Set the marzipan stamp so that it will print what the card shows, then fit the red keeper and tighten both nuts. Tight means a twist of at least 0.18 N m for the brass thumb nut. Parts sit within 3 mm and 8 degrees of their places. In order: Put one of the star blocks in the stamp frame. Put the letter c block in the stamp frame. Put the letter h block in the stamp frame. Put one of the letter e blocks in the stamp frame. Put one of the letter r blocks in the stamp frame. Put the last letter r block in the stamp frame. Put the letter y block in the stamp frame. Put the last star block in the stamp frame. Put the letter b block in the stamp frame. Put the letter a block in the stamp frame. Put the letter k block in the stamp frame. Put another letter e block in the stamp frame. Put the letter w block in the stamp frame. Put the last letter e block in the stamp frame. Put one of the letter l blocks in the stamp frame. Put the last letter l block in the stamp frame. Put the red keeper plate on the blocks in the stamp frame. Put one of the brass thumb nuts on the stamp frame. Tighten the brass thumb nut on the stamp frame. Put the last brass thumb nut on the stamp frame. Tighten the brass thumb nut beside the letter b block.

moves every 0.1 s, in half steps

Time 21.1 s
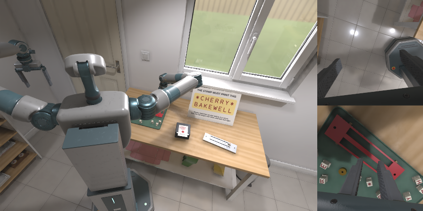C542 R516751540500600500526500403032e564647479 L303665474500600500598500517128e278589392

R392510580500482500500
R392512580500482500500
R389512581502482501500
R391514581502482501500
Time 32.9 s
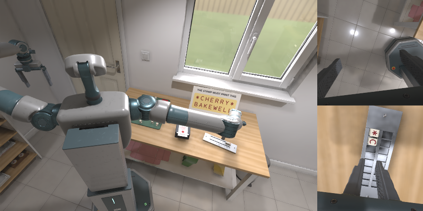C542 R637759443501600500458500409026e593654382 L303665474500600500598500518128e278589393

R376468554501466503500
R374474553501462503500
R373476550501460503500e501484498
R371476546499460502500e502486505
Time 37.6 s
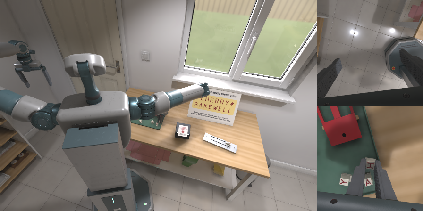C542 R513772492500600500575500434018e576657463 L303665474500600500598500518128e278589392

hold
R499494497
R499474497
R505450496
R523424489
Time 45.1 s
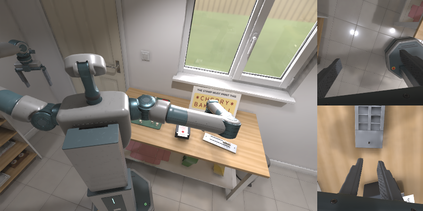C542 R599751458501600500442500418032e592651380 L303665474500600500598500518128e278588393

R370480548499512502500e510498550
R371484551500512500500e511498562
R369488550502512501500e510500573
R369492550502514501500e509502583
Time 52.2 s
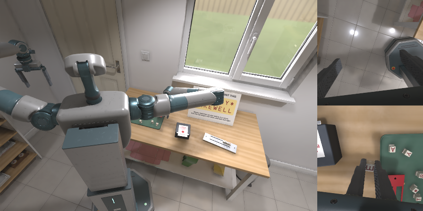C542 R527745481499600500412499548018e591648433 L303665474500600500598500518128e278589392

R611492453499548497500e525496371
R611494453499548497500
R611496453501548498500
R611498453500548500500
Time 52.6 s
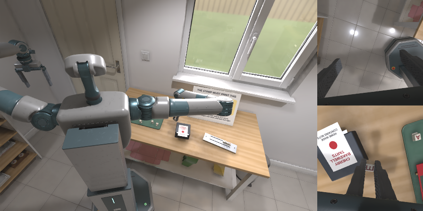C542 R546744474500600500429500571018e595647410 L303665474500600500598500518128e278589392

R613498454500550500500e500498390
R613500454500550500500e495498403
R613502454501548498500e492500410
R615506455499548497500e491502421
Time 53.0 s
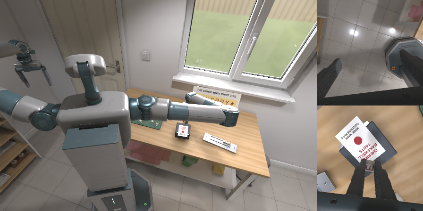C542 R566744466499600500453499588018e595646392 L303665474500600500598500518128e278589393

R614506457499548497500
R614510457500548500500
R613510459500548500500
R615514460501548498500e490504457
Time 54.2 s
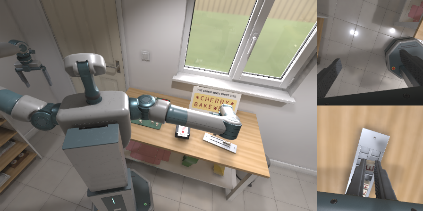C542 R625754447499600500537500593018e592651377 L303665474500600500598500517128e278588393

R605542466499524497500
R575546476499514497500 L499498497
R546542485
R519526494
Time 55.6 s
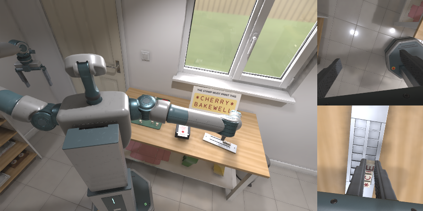C542 R640763442500600500547500588018e593655384 L303665474500600500598500518128e278589393

R496510498
R496524500
R496530500
R497526501
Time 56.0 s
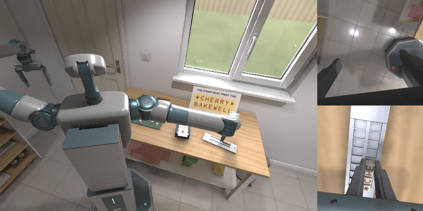C542 R639767443500600500547500588018e593656386 L303665474500600500598500518128e278589393

R498520499e499514506
R498516499
R498512499
R499510497
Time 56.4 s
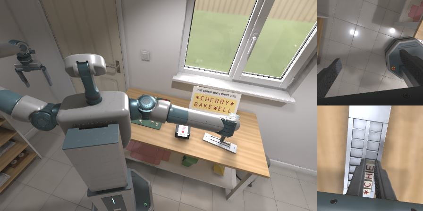C542 R639770443500600500547500588018e593658387 L303665474500600500598500518128e278589393

hold
hold
hold
R499498497500500500510
R499498497500500500506
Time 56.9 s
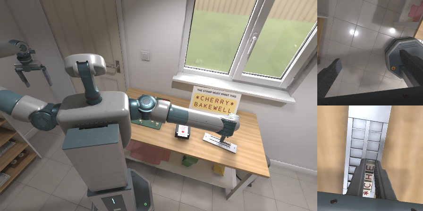C542 R639771443500600500547500588028e593658387 L303665474500600500598500518128e278589393

hold
R498498499
R496486500
R493462501
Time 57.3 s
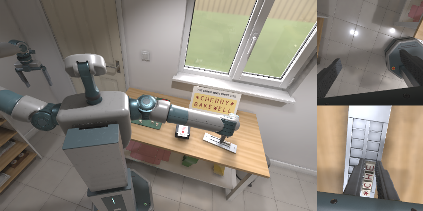C542 R639771443500600500547500588024e593658387 L303665474500600500598500518128e278589393

R474440507500496500500
R443428520500488500500e496466460
R410432535500476500500e495466461
R391442543500464500500e497474471
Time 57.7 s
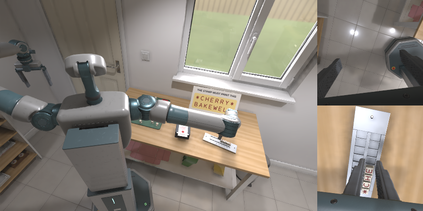C542 R632760446500600500542500591024e593653381 L303665474500600500598500518128e278589393

R380452546500456500508e498478486
R377460547499452502500e500482496
R376464549501452503500e503484508
R376468549501452503500e504488518
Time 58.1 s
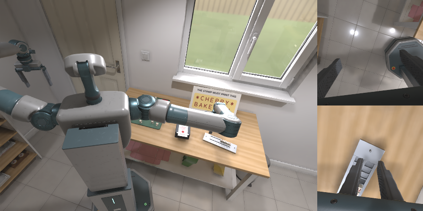C542 R611753454501600500516500599032e592649380 L303665474500600500598500518128e278588393

R374470548501452503500e506492528
R374472548499452502500e508494538
R374478548499452502500e509498549
R375482551500452500500e509498556
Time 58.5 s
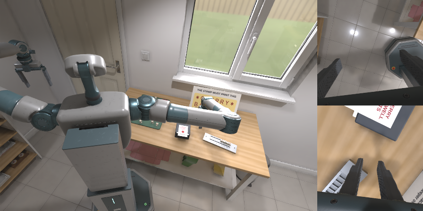C542 R590748463501600500487500599032e594648385 L303665474500600500598500518128e278589393

R375488551501452503500e508500572
R375494551501452503500e508498581
R373498550501452503500e506498595
R373502550500452500500e503500605
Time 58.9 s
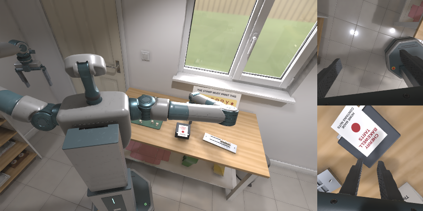C542 R569747472500600500460500592032e595647398 L303665474500600500598500518128e278589393

R373504550500452500500e497504615
R374506553500452500500
R375508551501452503500
R373510550501452503500
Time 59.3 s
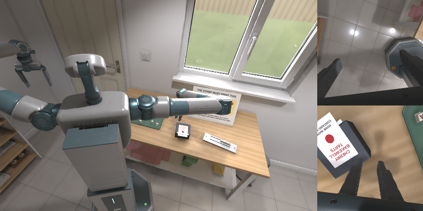C542 R547748481501600500435501576032e594648419 L303665474500600500598500518128e278589393

R374510548501452503500
R373510547500452500500
R374512546500452500500
R374512544500452500500e438506644
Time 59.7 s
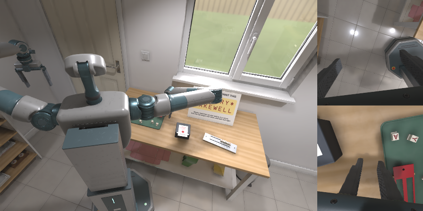C542 R526751490501600500416501555032e587649443 L303665474500600500598500518128e278589392

R374512544501452503500e427508638
R373514543501452503500e417506637
R371514542501452503500
R372516540500450500500
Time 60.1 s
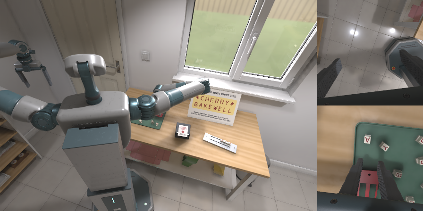C542 R504753498500600499404500529032e574650467 L303665474500600500598500518128e278589392

R373516538500452500500
R373516538502452501500e391512608
R375522537501460503500
R381532536501470503500
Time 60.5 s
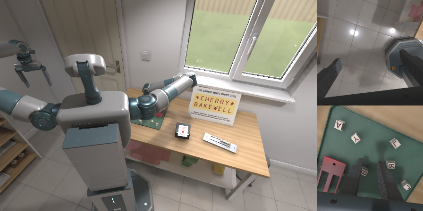C542 R482757505500600500400501501032e556652486 L303665474500600500598500518128e278589392

R405540528502482501500
R437542517502492501500
R472534506
hold
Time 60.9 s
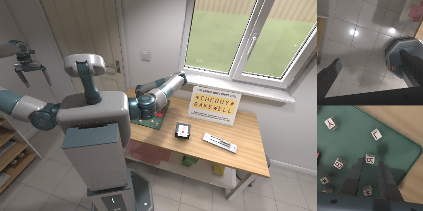C542 R469764509501600499400501493032e543658494 L303665474500600500598500517128e278589392

R500506500
hold
hold
hold
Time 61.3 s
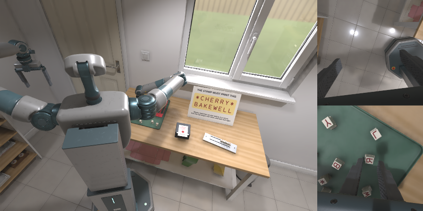C542 R469764509500600500400500493032e543658494 L303665474500600500598500518128e278589392

R501498498
hold
R504498497
R504498497
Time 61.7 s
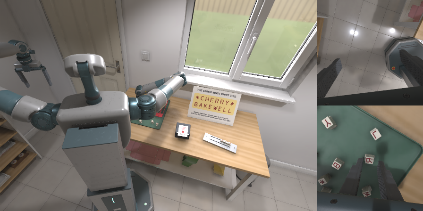C542 R469764509500600500400500493032e543658494 L303665474500600500598500518128e278589392

hold
hold
R503516499500502500500
R503530499500504500500
R504540497
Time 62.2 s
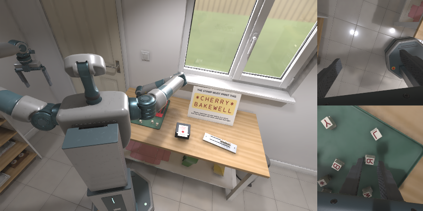C542 R469767509500600500400500494032e543660494 L303665474500600500598500518128e278589392

R504536497e489516503
R503524499
R500514500
hold
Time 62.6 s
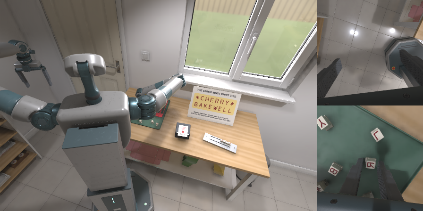C542 R469772509500600500400500495032e542662494 L303665474500600500598500517128e278589392

hold
hold
R501498498500500500468
hold
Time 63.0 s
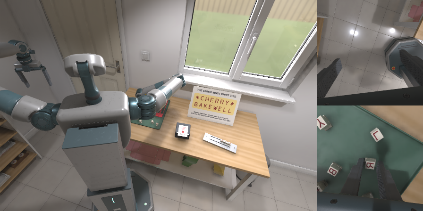C542 R469772509500600500400500495019e541662494 L303665474500600500598500518128e278589392

hold
hold
R503494499
R503476499
R506452496
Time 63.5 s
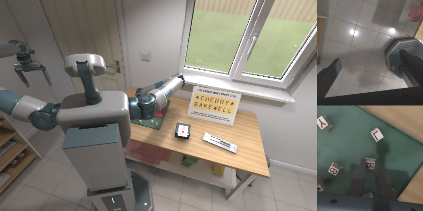C542 R469770509500600500400500495018e542662494 L303665474500600500598500518128e278589392

R528426489
R556416482500498500500
R590424474500494500500
R611442467498488499500e600454427
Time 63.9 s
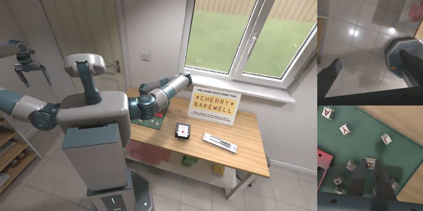C542 R479757506500600501400500493018e552654489 L303665474500600500598500517128e278589392

R624456464498482499500e602460415
R627464462498476499500e600464405
R628468460498474499500e597476394
R627470457498474499500e592482385
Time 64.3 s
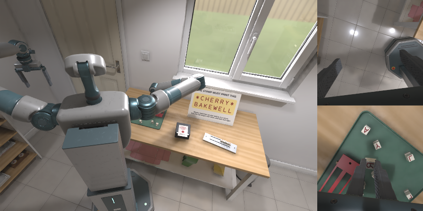C542 R501751500500600500402500479018e570648472 L303665474500600500598500518128e278589392

R626472454500474500500e589486375
R626476454500474500500e580490370
R626480452501474498500
R627482450501476498500
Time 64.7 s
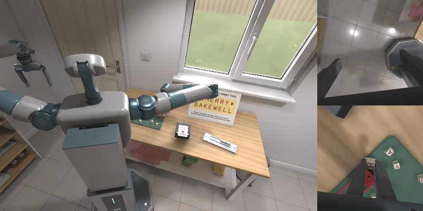C542 R522747492500600500407500464018e585646449 L303665474500600500598500518128e278589392

R627486446499476497500
R625488445498474499500
R623492444498474499500
R623494444501474498500
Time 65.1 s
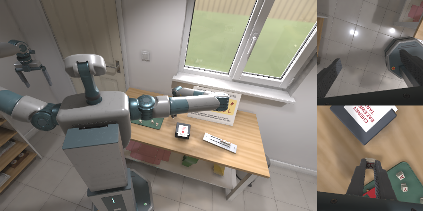C542 R541745484500600500412499453018e593648424 L303665474500600500598500518128e278589392

R622496441501474498500e514514366
R622494441501474498500e507514371
R622496441500474500500e500514381
R624498442500474500500e495506394
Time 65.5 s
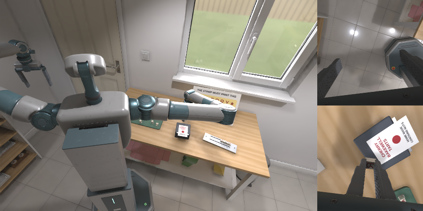C542 R565745473499600500421500438018e595650401 L303665474500600500598500518128e278589392

R626502443501474498500e492504406
R626506443499474497500e491500421
R625508445499474497500e490502432
R622512446499474497500e491496444
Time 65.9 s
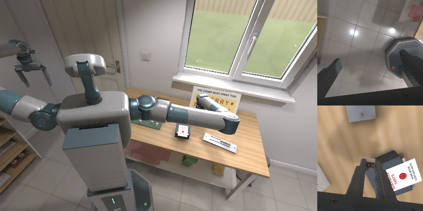C542 R586746464500600500432499427018e593651385 L303665474500600500598500518128e278589393

R624516446501474498500e491500453
R624518446501474498500e492500462
R625522449501474498500e495504479
R624524451501476498500e497506489
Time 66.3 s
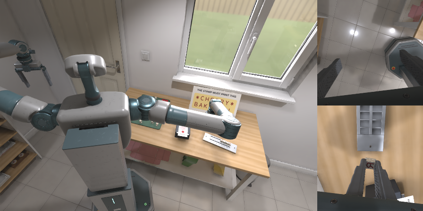C542 R608750455499600500444500417018e592651378 L303665474500600500598500518128e278589393

R624528451499478497500e500508500
R621532452501482498500e500512504
R613540454499488497500e502518514
R599544461e503520524
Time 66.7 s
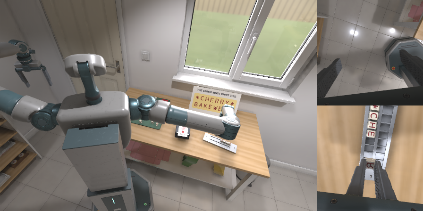C542 R628756447499600500452500412018e592653379 L303665474500600500598500517128e278589393

R568548472e505522530
R539542486
R514526494
hold
